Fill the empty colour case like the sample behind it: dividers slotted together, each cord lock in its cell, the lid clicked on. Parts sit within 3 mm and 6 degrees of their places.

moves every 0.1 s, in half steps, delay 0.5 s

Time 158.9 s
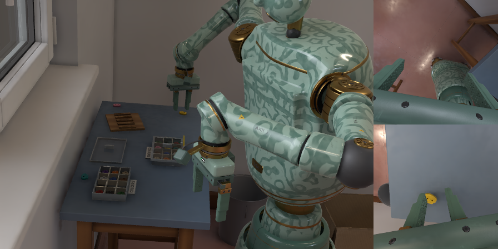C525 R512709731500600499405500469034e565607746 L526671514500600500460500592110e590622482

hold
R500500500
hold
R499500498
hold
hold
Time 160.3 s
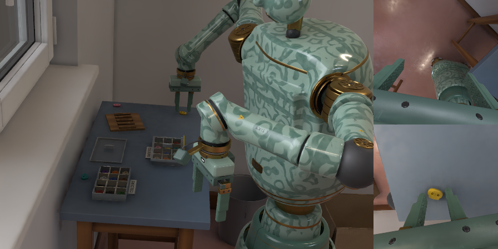C525 R514712734500600500402500482034e565607746 L525671514500600500460500592110e590622482

R502500503500428500500
R502506503500452500500e504508502
R503510501500476500500
R500506500500490500500
hold
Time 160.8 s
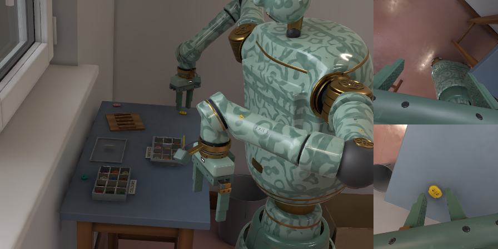C525 R514710734500600500429500429034e567608746 L525671514500600500460500592110e590622482

hold
R502500499
hold
R503506501500498500500
R503512501500496500500
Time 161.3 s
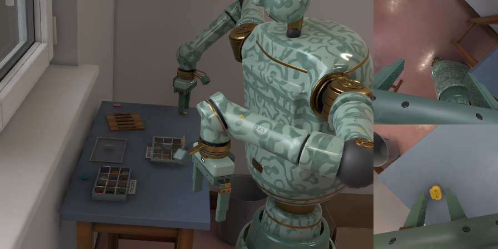C525 R514712735500600500462500407034e567609747 L525671514500600500460500592110e590622482

R501514502
R500510500
R500506500
R500502500500500500466
hold
hold
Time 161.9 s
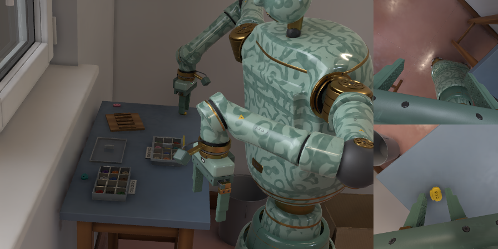C525 R515714735500600500464500407034e566610747 L525671514500600500460500592110e590622482

hold
hold
R499490498500496500500
R497478492500490500500
R489472464500478500500
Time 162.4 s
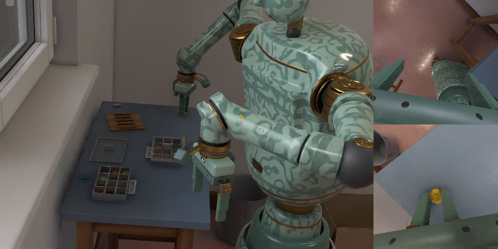C525 R514715735500600500464500407020e566610747 L525671514500600500460500592110e590622482

R479474435500464500500e482502502
R466478405500456500500e458514506
R458480389500454500500e432522506
R456484378500452500500e408528503
R455490377498454501500e397540496
R455492374498454501500e385548485
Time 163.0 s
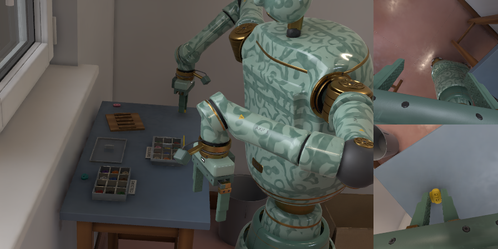C525 R513711729500600500476500403020e566609747 L526671514500600500460500592110e590622482

R455492377500456500500e381554475
R457494375500456500500
R455494377498458501500
R457496375498458501500
R455496374500456500500
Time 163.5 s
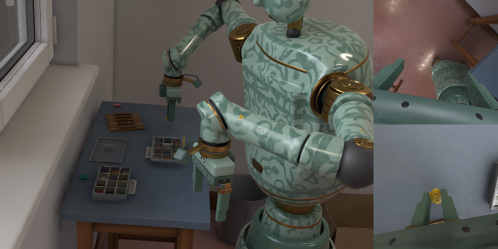C525 R501706699500600500519501402020e546616747 L525671514500600500460500592110e590622482

R454498375500456500500
R455498377498458501500e410526399
R458498377498458501500e421520391
R457500375498456501500
R457502375498454501500
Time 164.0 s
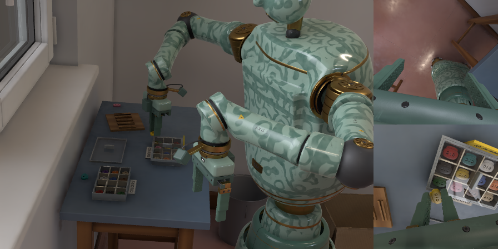C525 R488705662500600501560501420020e507633729 L525671514500600500460500592110e590622482

R455502377498454501500
R456504378498454501500
R455506381498452501500
R462510398499454503500
R470514417499458503500
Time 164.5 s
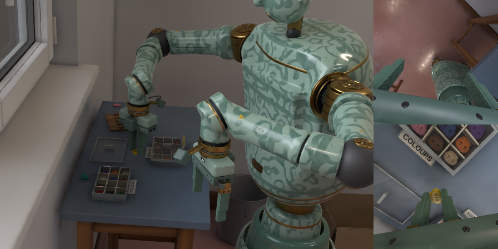C525 R477705631500600500585500447020e489639705 L525671514500600500460500592110e590622482

R482516450498470501500
R490516478498482501500
R495510496498490501500
hold
hold
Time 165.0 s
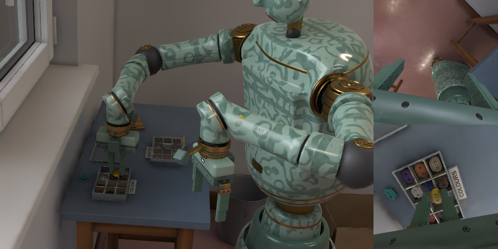C525 R466707601500600501599500487020e482644673 L525671514500600500460500592110e590622482

hold
hold
hold
hold
hold
R499500503
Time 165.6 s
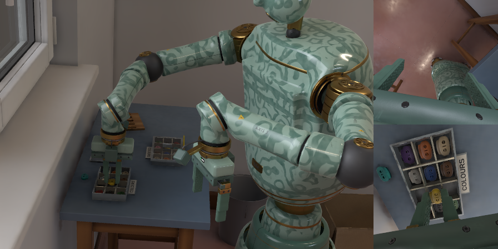C525 R464710596500600500600500500020e483647665 L525671514500600500460500592110e590622482

R501504504502500499500
hold
R501502502502500499514
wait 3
R500498500500502500500
R501492502500506500500
R503484505500514500500
